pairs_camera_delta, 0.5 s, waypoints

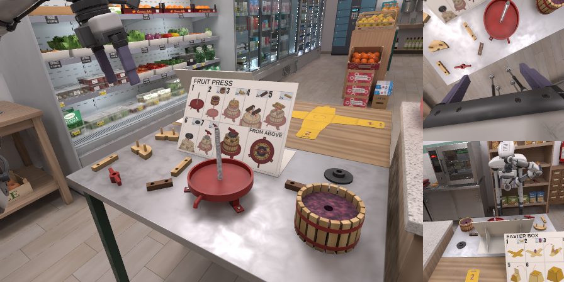R -198 -139 534, 25 85 47, 67 20 -71, 110. Camera 449, -7 -90 -43

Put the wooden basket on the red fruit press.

position x=+141 y=+71 z=+18 rotation rx=+17.4 ry=+10.6 rz=-8.9
